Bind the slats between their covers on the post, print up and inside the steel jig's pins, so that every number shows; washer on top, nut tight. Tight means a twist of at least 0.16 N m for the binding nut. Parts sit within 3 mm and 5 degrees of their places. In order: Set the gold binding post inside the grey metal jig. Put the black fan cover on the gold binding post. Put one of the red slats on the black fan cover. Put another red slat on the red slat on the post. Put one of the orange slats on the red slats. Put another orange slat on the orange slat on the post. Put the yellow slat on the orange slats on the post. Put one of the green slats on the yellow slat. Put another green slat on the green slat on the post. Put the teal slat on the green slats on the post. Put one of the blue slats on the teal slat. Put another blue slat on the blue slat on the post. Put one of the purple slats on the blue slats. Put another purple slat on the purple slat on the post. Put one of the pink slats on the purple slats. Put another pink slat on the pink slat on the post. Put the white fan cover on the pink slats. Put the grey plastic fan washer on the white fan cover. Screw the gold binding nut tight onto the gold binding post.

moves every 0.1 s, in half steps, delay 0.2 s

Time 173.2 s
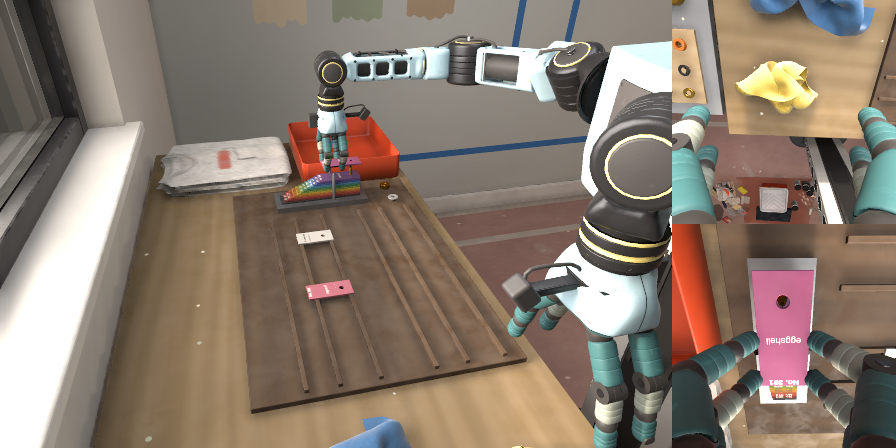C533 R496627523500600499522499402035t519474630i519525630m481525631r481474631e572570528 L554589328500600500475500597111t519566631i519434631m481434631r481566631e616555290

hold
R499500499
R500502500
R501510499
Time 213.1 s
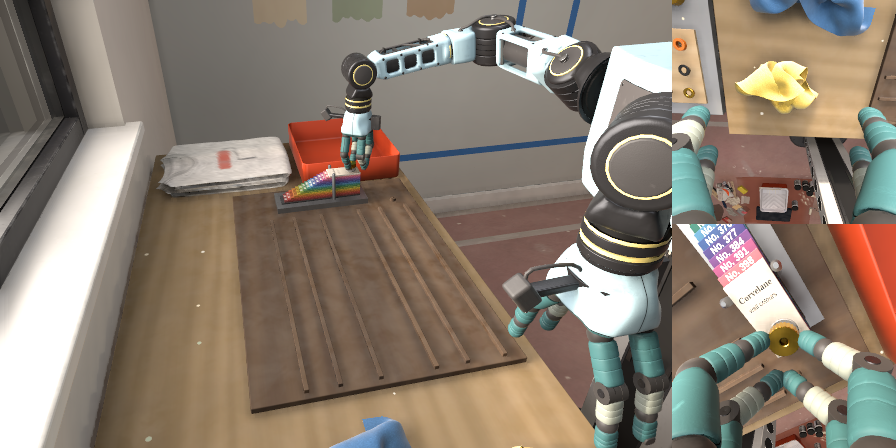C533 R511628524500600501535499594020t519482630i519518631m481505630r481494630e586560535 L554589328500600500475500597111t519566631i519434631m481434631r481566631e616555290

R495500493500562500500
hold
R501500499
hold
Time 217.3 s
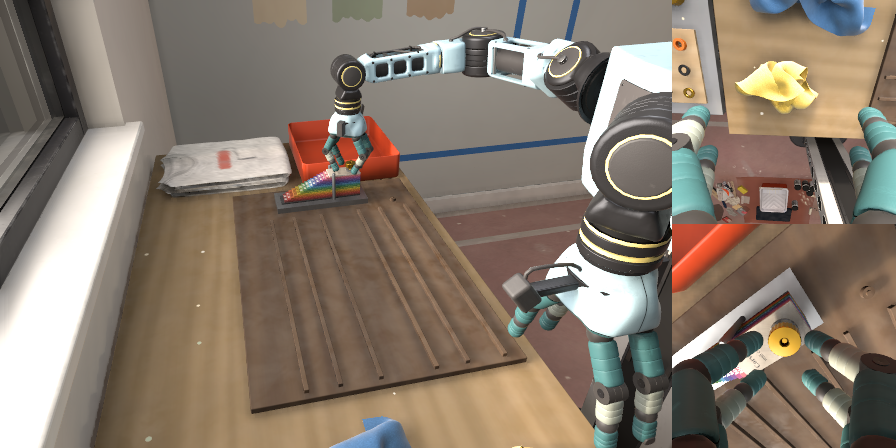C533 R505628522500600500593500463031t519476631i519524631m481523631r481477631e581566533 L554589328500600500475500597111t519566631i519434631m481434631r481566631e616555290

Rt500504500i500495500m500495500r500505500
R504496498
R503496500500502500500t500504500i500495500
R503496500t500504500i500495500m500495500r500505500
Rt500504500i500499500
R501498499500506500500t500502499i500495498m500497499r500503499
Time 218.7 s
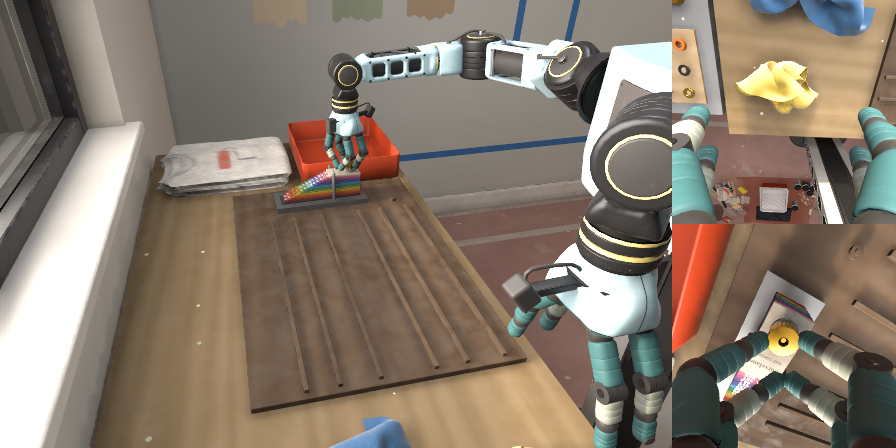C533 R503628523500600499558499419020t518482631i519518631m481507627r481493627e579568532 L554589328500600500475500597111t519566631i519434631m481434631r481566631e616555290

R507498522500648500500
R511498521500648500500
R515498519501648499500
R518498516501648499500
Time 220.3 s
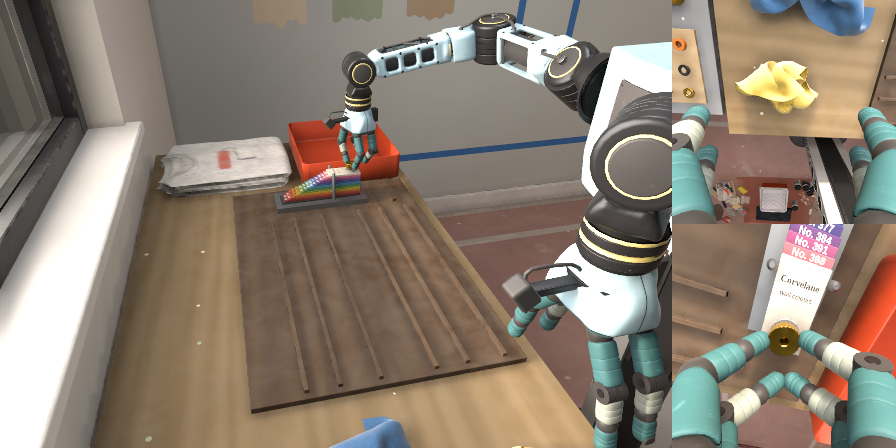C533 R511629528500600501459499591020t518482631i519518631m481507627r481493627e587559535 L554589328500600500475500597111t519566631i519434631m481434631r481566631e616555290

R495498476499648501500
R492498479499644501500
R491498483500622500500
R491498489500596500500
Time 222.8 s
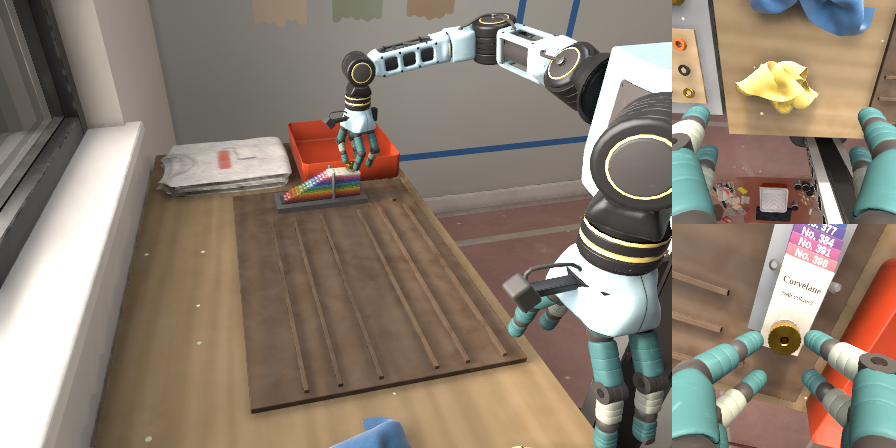C533 R511628529500600500439500579031t518476631i519524631m481523631r481477631e586559535 L554589328500600500475500597111t519566631i519434631m481434631r481566631e616555290

R480500507500354500500
R480500501500354500500
R480498495501356501500
R483498492501356501500
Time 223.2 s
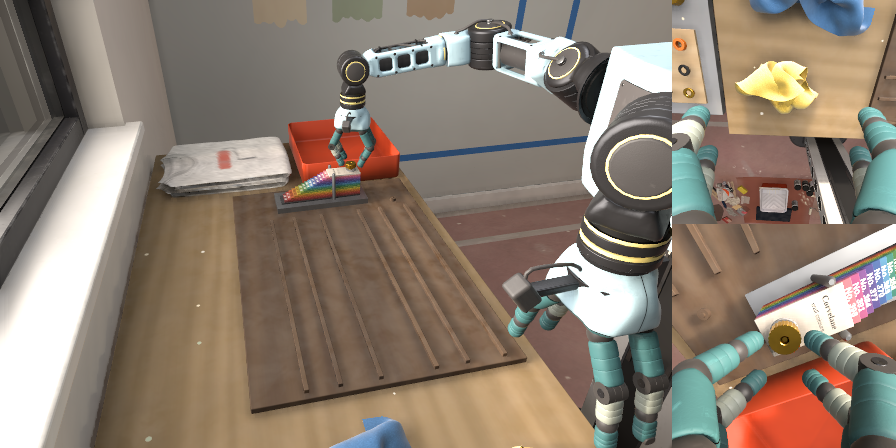C533 R508628530500600500402500519031t518476631i519524631m481524631r481477631e584562534 L554589328500600500475500597111t519566631i519434631m481434631r481566631e616555290

R483498489501356501500
R485498486500356500500e480514492
R488498481500356500500e484512491
R492498479500356500500
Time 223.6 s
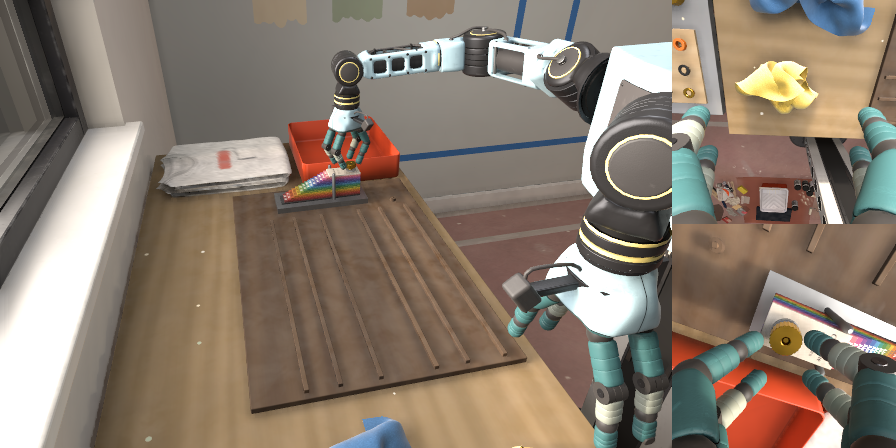C533 R504628529500600500425500434031t518477631i519524631m481524631r481477631e581566533 L554589328500600500475500597111t519566631i519434631m481434631r481566631e616555290

R498498476501356501500
R500498476500356500500
R505498477500356500500
R510498477500356500500
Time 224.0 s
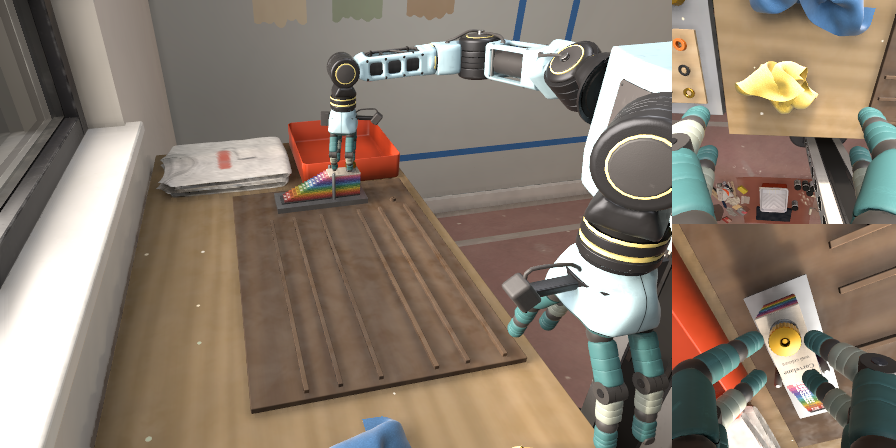C533 R503628526500600500497500400031t518477631i519524631m481524631r481477631e579568532 L554589328500600500475500597111t519566631i519434631m481434631r481566631e616555290

R513498480499358501500
R516498485499378501500
R515498489500404500500
R511498494500440500500
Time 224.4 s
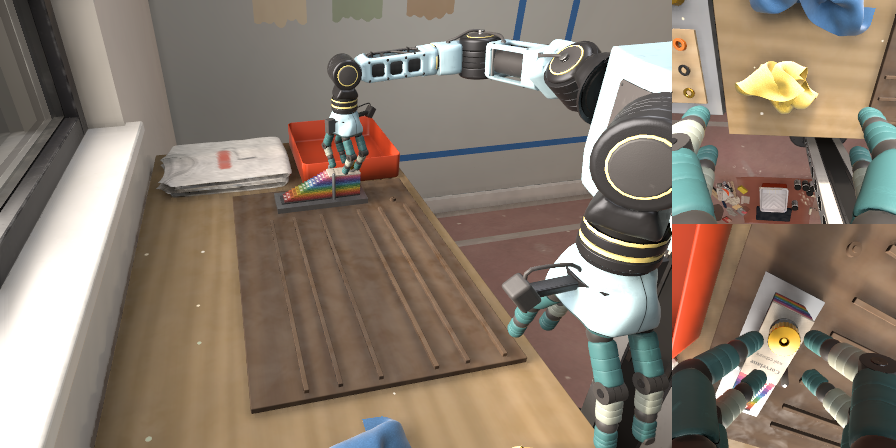C533 R504628523500600500570500429031t518477631i519524631m481524631r481477631e579568532 L554589328500600500475500597111t519566631i519434631m481434631r481566631e616555290

hold
hold
hold
hold
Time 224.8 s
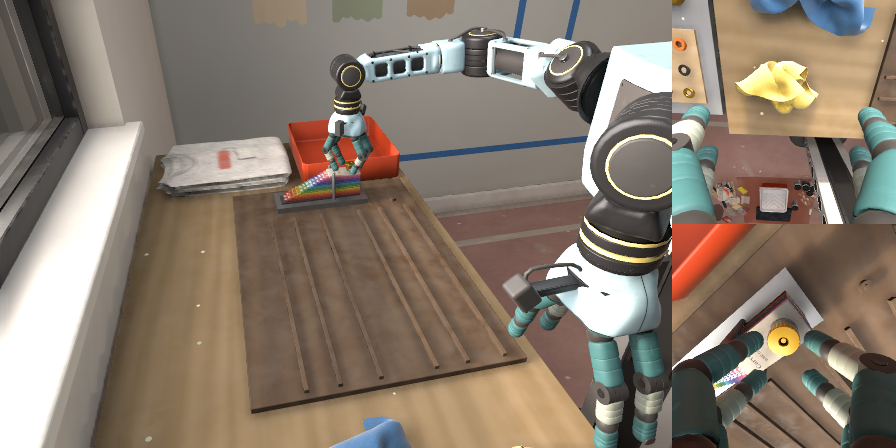C533 R505628522501600500590499457031t518477631i519524631m481524631r481477631e581566532 L554589328500600500475500597111t519566631i519434631m481434631r481566631e616555290

hold
Rt500505500i500494500m500496500r500505500
hold
Rt500505500i500494500m500496500r500505500
R501498499500502500500i500498500m500496500r500505500
Rt500500499i500499499m500496500
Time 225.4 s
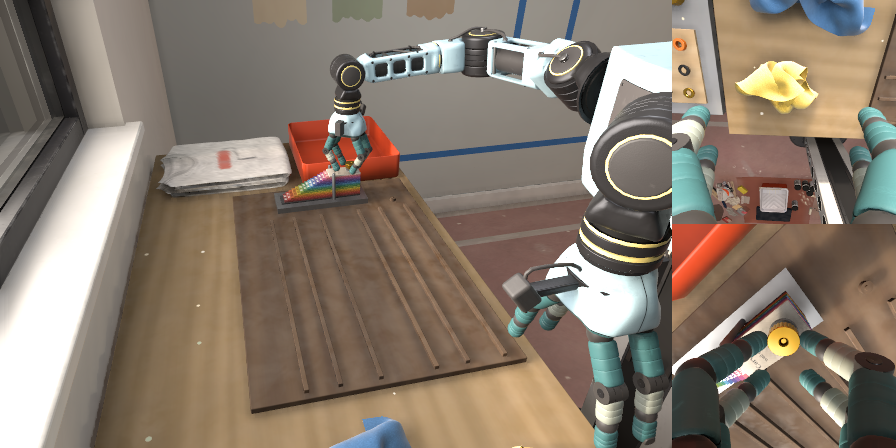C533 R505628522501600500590499457023t518480631i519520631m481521631r481481631e581566532 L554589328500600500475500597111t519566631i519434631m481434631r481566631e616555290

R501500499500506500500m500496500
R499500501500520500500t500504499i500493498m500497499r500504499
R497498503501540501500t500508498i500488496m500493497r500508497
R493498507501576501500t500510497i500485495m500490496r500511495
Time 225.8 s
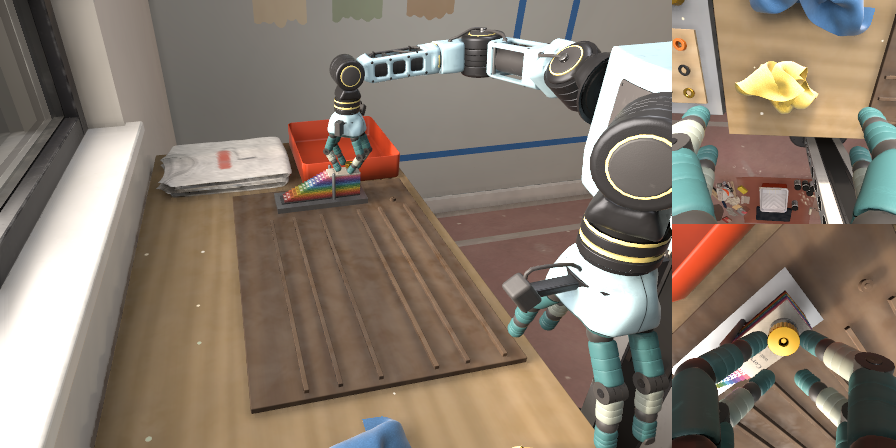C533 R505628522501600500589499455023t518480631i519520631m481516631r481485631e580567532 L554589328500600500475500597111t519566631i519434631m481434631r481566631e616555290

R489498512500610500500
R491498516500632500500t500509497i500485495
R494498519500642500500r500502499
R497498521500644500500
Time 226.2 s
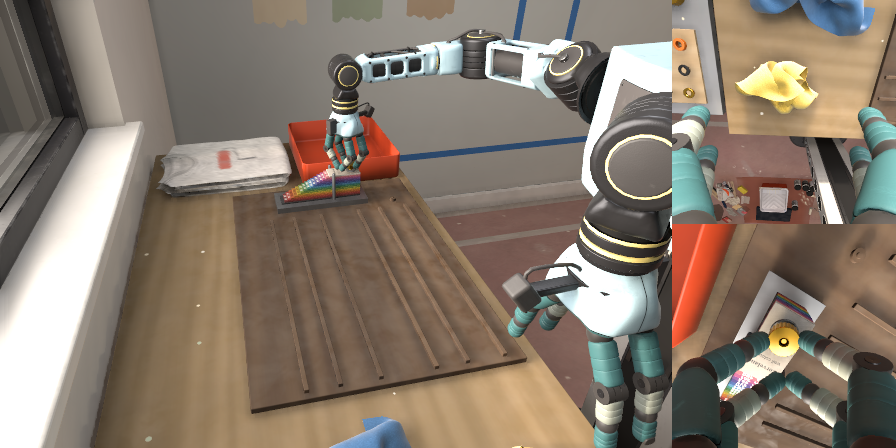C533 R504629523500600500569500427020t518482631i519518631m481509628r481494627e580567532 L554589328500600500475500597111t519566631i519434631m481434631r481566631e616555290

R501498523500646500500
R507498522500646500500
R511498521500646500500
R516498518500646500500
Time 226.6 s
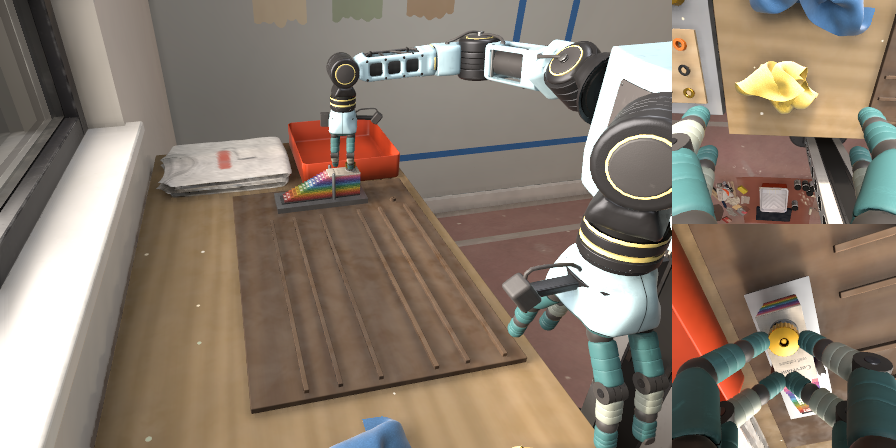C533 R503629527500600499485499401020t518482631i519518631m481508627r481494627e579568532 L554589328500600500475500597111t519566631i519434631m481434631r481566631e616555290

R519498515500646500500
R522498512501646499500
R523498508501646499500
R526498502500646500500
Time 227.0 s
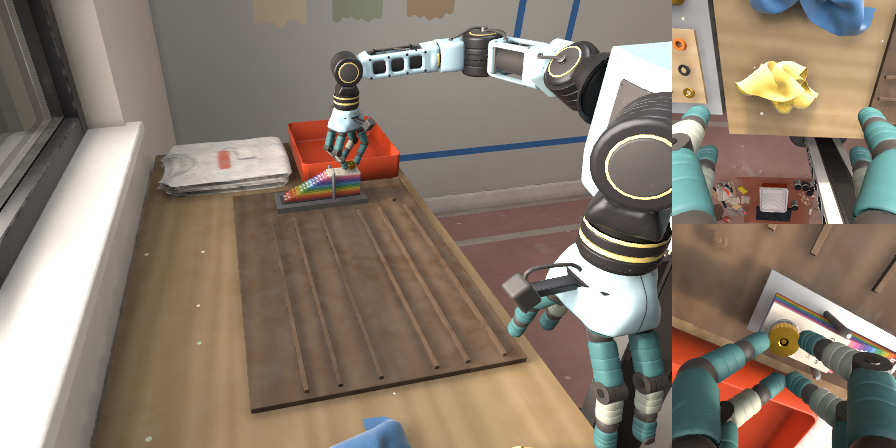C533 R505629530500600500417499444020t518482631i519518631m481508627r481494627e581566533 L554589328500600500475500597111t519566631i519434631m481434631r481566631e616555290

R525498499500646500500
R525498493500646500500
R524498489500646500500
R522498485500646500500
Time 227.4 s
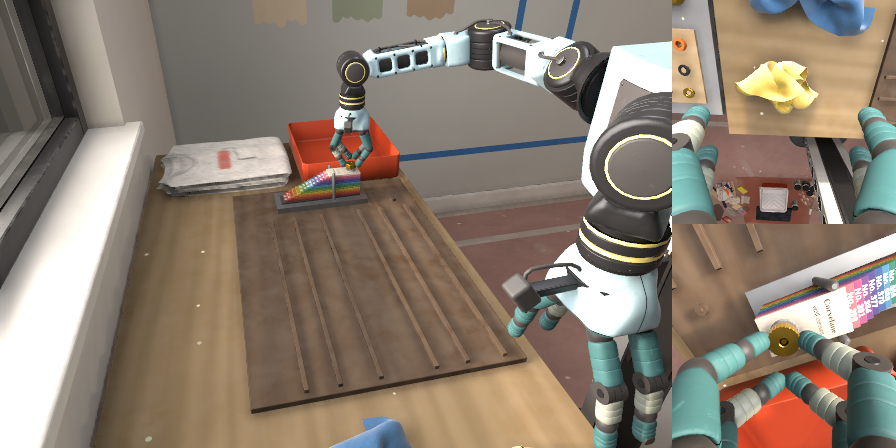C533 R508629530500600500403500523020t518482631i519518631m481508627r481494627e584562534 L554589328500600500475500597111t519566631i519434631m481434631r481566631e616555290

R518498481500646500500
R513498480500646500500
R510498477499646501500
R505498477499646501500
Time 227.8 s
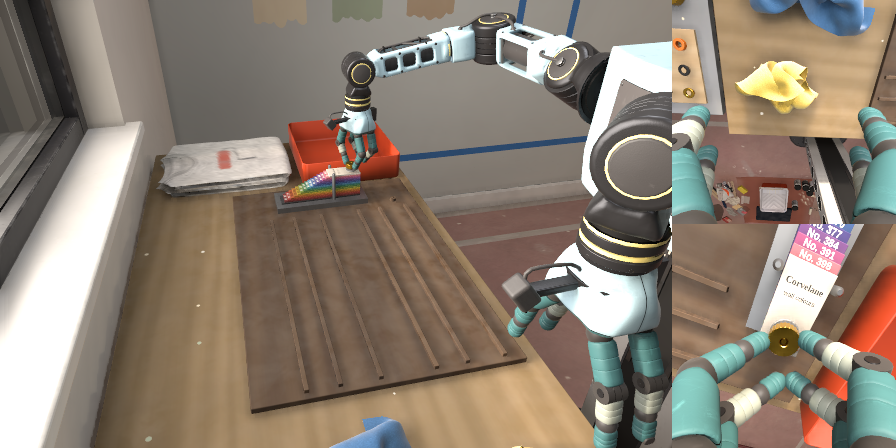C533 R511629528500600501451499587020t518482631i519518631m481508627r481494627e586559535 L554589328500600500475500597111t519566631i519434631m481434631r481566631e616555290

R500498476500646500500
R495498476499646499500
R492498479500642500500
R489498485500622500500
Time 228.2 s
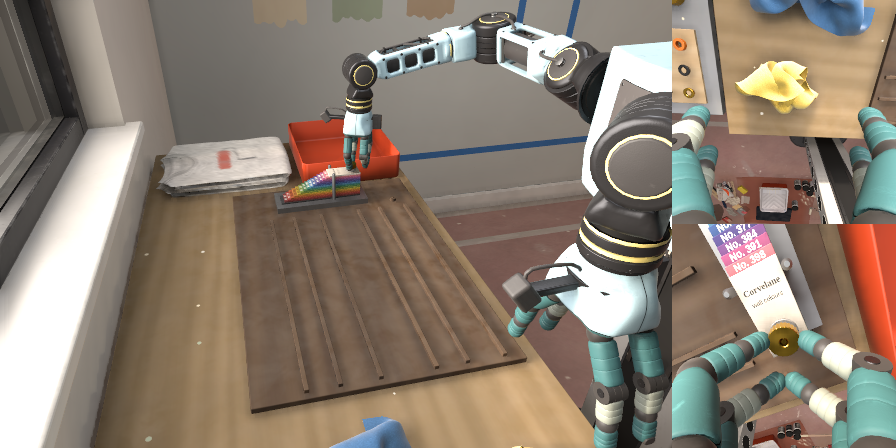C533 R511629524500600501531499595020t518482631i519518631m481508627r481494627e586559535 L554589328500600500475500597111t519566631i519434631m481434631r481566631e616555290

R491498489500596500500
R495498493500560500500
R498498496
hold
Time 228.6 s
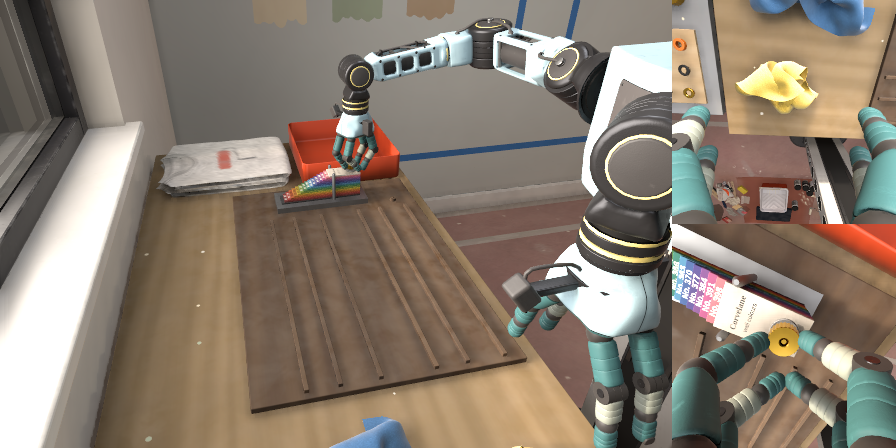C533 R510629522501600500583499556020t518482631i519518631m481508627r481494627e584562534 L554589328500600500475500597111t519566631i519434631m481434631r481566631e616555290

hold
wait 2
R503498500500498500500t500505499i500492498m500499500r500501500
R503498500500492500500t500499500i500499500m500499500r500499500
R506498503499474501500t500498500i500502500m500502500r500498500
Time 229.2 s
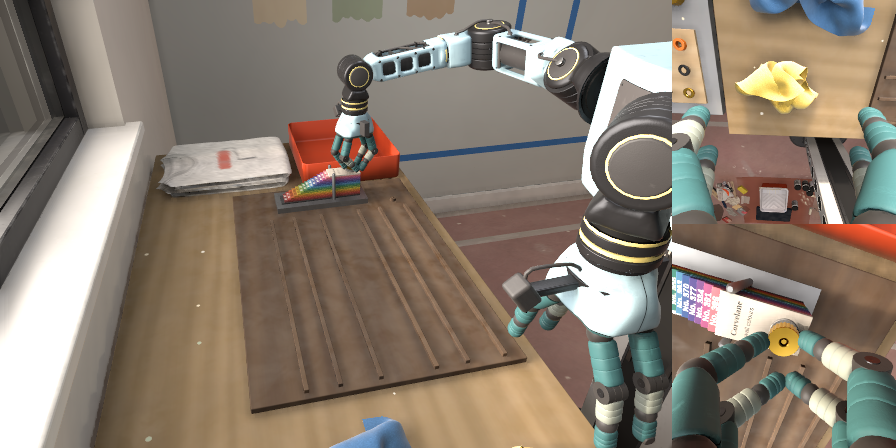C533 R509629522501600500587499549020t518482631i519518631m481508627r481494627e584563534 L554589328500600500475500597111t519566631i519434631m481434631r481566631e616555290

R510498504499450501500t500496500i500504500m500504500r500496500
R513498509500416500500t500496499i500504499m500505500r500496500
R513498512501388501500t500497500
R512498516500368500500t500499500i500502500m500508502r500491502
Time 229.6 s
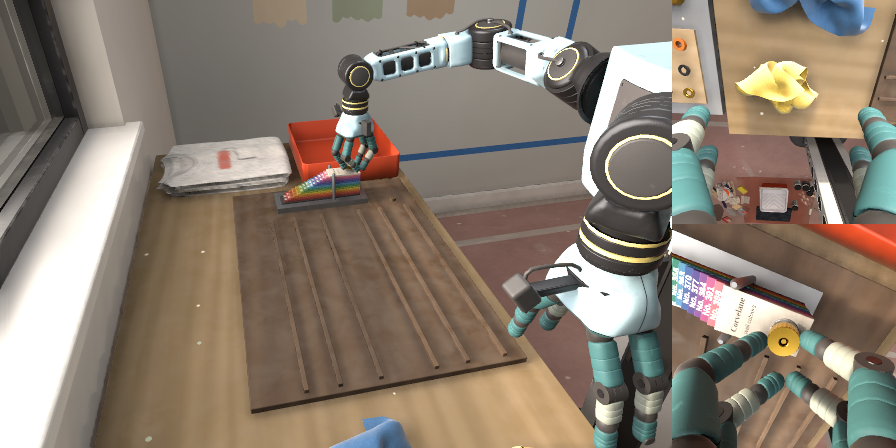C533 R510629522501600500580500559025t518479631i519520631m481509628r481492627e584562534 L554589328500600500475500597111t519566631i519434631m481434631r481566631e616555290

R512498519500360500500m500509503r500489503
R507498522500356500500m500509502r500490503
R501500523499354501500m500506502r500493502
R497498521499354501500
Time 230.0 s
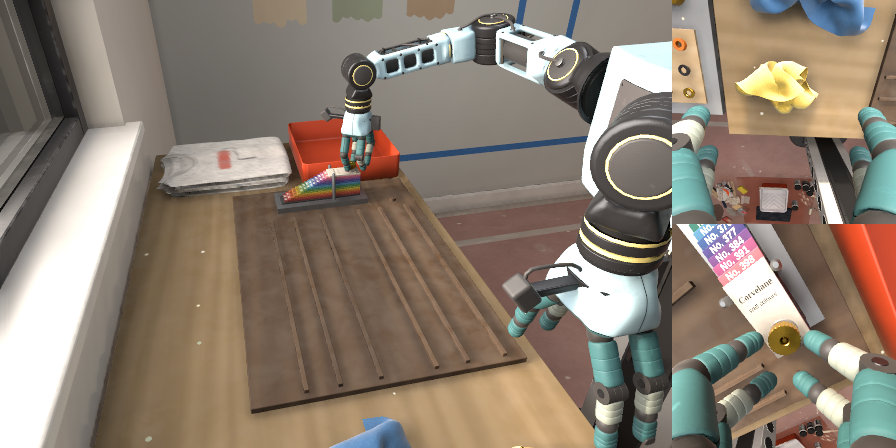C533 R511629524501600500526500597031t518477631i519523631m481517629r481484629e586559535 L554589328500600500475500597111t519566631i519434631m481434631r481566631e616555290

R492498520500354500500m500502501
R489498517501354501500r500498501
R486498515501356501500
R483498509500356500500
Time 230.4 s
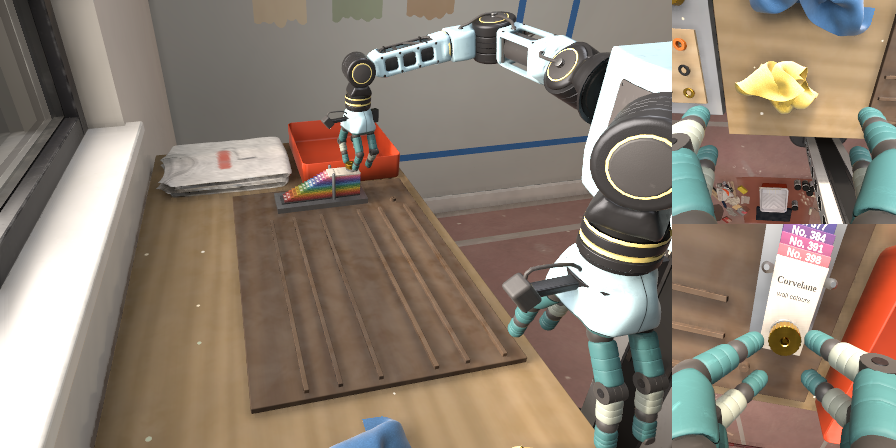C533 R511629528500600500446500584031t518477631i519524631m481523631r481478630e586559535 L554589328500600500475500597111t519566631i519434631m481434631r481566631e616555290

R480498507500356500500
R480500501500354500500
R479500497501354501500
R481500491501354501500
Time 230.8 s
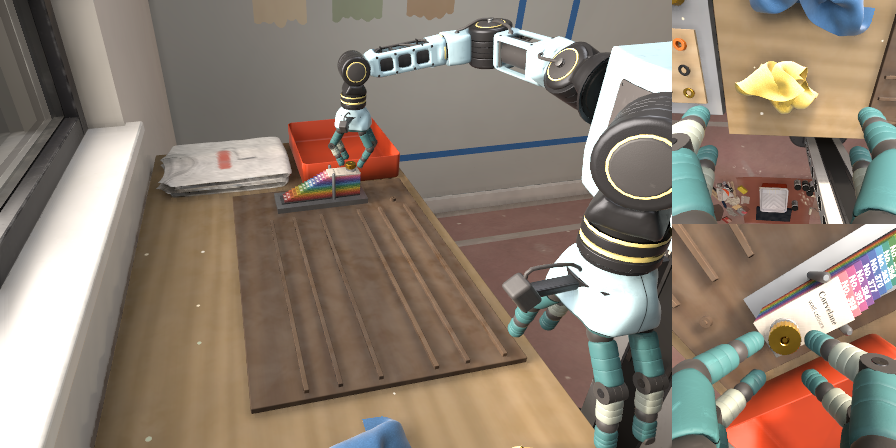C533 R508629530500600500402500519031t518477631i519524631m481523631r481476631e584562534 L554589328500600500475500597111t519566631i519434631m481434631r481566631e616555290

R482498487501354501500
R485498484500354500500
R489498482500356500500
R492498479500356500500
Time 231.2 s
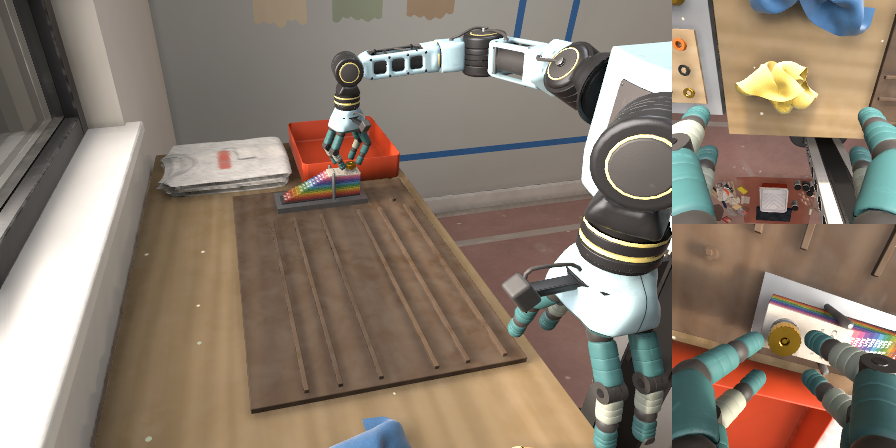C533 R504629529500600500420500441031t518477631i519524631m481523631r481476631e581567533 L554589328500600500475500597111t519566631i519434631m481434631r481566631e616555290

R496498478501356501500
R502498474500354500500
R508498477500354500500
R512498478500354500500
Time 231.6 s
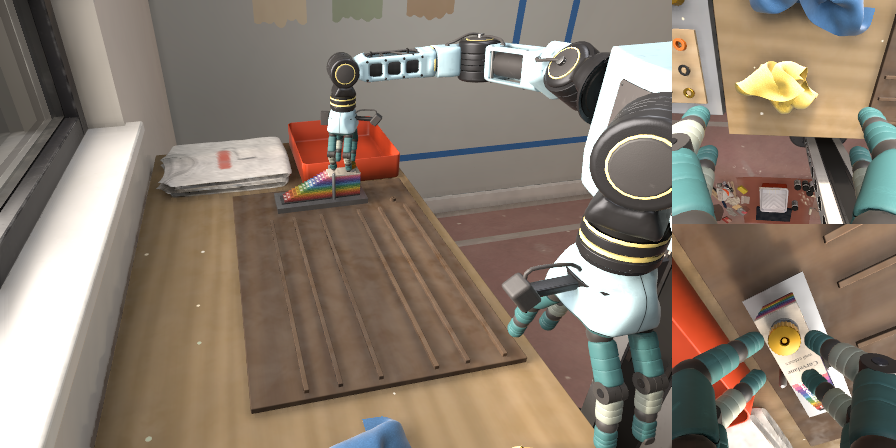C533 R502629526500600500488500401031t518477631i519524631m481523631r481476631e579570531 L554589328500600500475500597111t519566631i519434631m481434631r481566631e616555290

R515498481499360501500
R516498485499380501500
R515498489500406500500
R511498494500440500500
